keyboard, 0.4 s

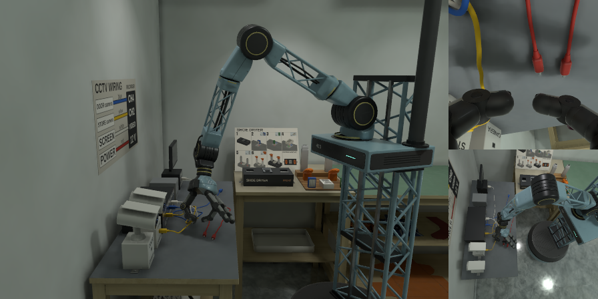R -94 552 1250, -9 89 -45, 94 -8 -34, 19, tips 0 -22 158, 30 125 157, 0 20 160, -30 125 157. Camera 611, 0 21 98, 100 -1 0

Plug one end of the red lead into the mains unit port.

> d21 f2 w17 q18 l2
